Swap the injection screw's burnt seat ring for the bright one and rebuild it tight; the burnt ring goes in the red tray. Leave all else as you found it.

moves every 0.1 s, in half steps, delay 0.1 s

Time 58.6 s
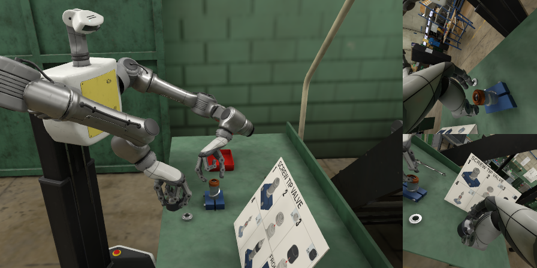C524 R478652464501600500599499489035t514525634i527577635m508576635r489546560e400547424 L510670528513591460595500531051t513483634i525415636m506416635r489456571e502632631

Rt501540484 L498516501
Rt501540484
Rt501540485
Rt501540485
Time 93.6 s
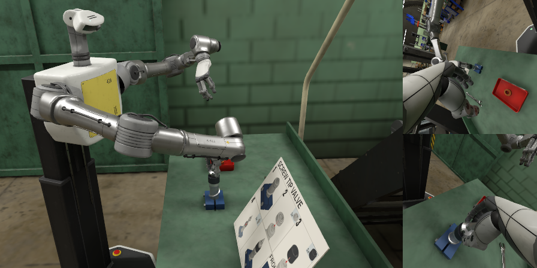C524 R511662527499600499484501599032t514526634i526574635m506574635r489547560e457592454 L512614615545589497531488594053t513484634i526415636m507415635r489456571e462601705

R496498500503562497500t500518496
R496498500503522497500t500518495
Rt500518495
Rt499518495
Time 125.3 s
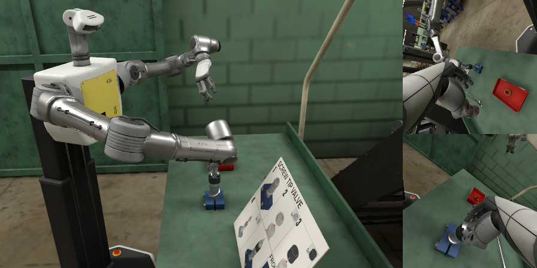C524 R511664527500600500504500600030t515527634i527573635m506574635r489547560e452591448 L512614616545589497531488594053t513484634i526415636m507415635r489456571e462601705

R499498498502544499500t505542483
R499498498502532499500t505542483
Rt505542483m500479492
R504498498t504541483i496485495m500478491
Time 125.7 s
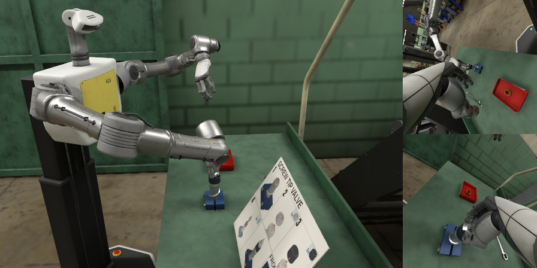C524 R510663527500600500526500597030t515527634i527571634m506576635r489547560e450587445 L511614616546589497531488594053t513484634i526415636m507415635r489456571e462601705

Rt505541483
Rt503532489i497489497m499483494
Rt501511497i499496499m499494498
Rt500499500i501500500m499500500
Ri500501500
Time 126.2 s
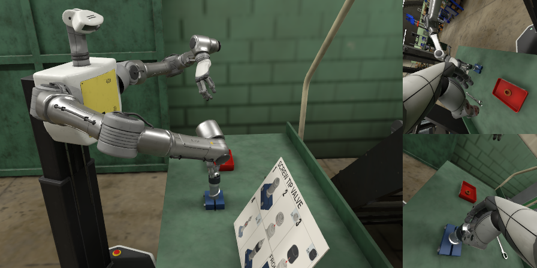C524 R511663527500600500526500596032t515526634i528572635m507576635r489547560e450587444 L512614616545589497531488594053t513484634i526415636m507415635r489456571e462601705

Rm500501500
Rt500501500i499501500
R497494499t500499500i499502500m501503500
R497470499t499494499i499506500m500506500r500499503
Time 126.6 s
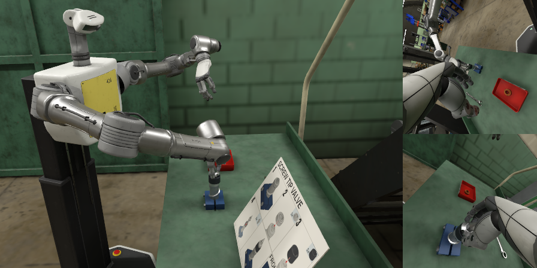C524 R511663527500600500527500596036t514524635i528575635m507577636r489547560e450587444 L512614616545589497531488594053t513484634i526415636m507415635r489456571e462601705

R497444497499500498500t499491499i499511500m500509500r500499506
R488426488501500493500t498490499i499513500m500511500
R480424476502500486500t499491500i499512500m500511500r500499506
R470436459503500477500t499492500i499510500m500510499r500498505
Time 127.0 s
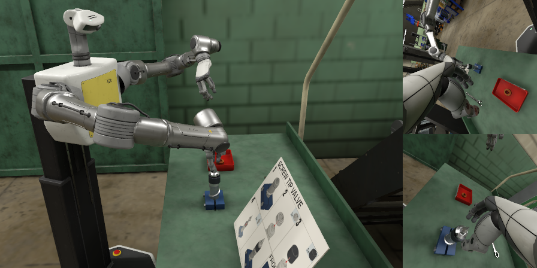C524 R510651526504600501527498596057t513514634i526587635m507588636r489546566e447580442 L512614616545589497531488594053t513484634i526415636m507415635r489456571e462601705

R462452447504500470500i499505500m500505499
R461460443505500467500m500501500r500499502
R461462443505498467500
R462462445505498467500r500500501
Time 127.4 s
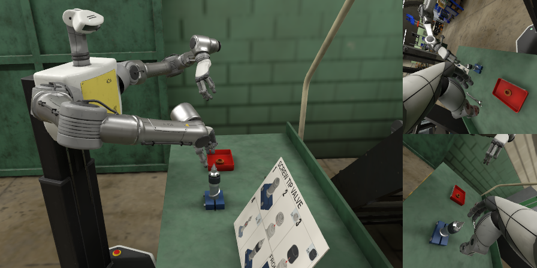C524 R504641515527596503526489596070t512508634i525594635m507595635r489544571e432574430 L512614615545589497531488594053t513484634i526415636m507415635r489456571e462601705

R462462447505500467500m500499500
R468470455503500472500
R476480467502500481500
R487490482502500490500
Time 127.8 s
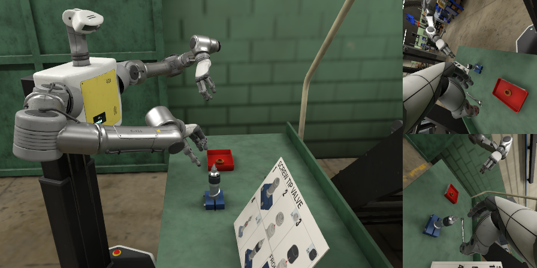C524 R498633504548588506522482596070t512508634i525594635m507594635r489544571e412575420 L511614615545589497531488594053t513484634i526415636m507415635r489456571e462602705

R496496495
hold
hold
hold
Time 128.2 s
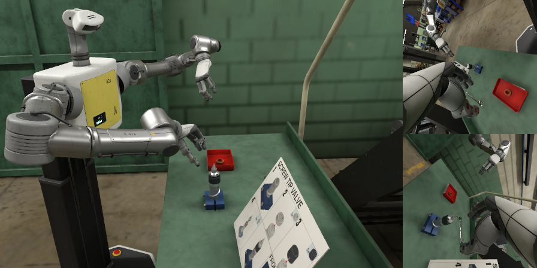C524 R497632503550586506522480596070t512508634i525594635m507594635r489544571e408576418 L512614615545589497531488594053t513484634i526415636m507415635r489456571e462601705

hold
hold
hold
hold
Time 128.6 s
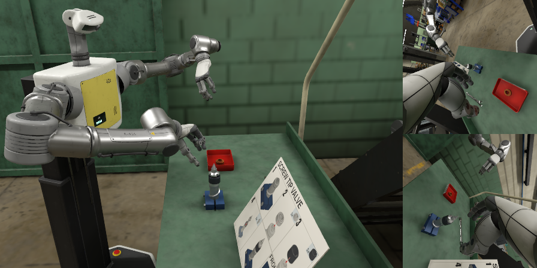C524 R497632503550586506522480596070t512508634i525594635m507594635r489544571e408576418 L512614615545589497531488594053t513484634i526415636m507415635r489456571e462601705

hold
hold
hold
hold
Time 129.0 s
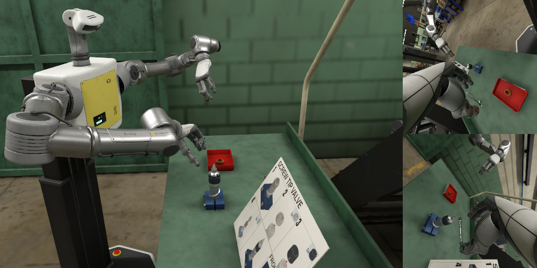C524 R497632503550586506522480596070t512508634i525594635m507594635r489544571e408576418 L512614615545589497531488594053t513484634i526415636m507415635r489456571e462601705

hold
hold
hold
hold
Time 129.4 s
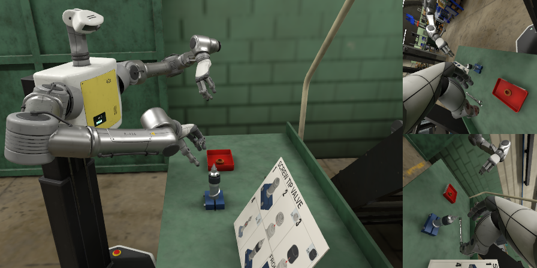C524 R497632503550586506522480596070t512508634i525594635m507594635r489544571e408576418 L512614615545589497531488594053t513484634i526415636m507415635r489456571e462601705

done
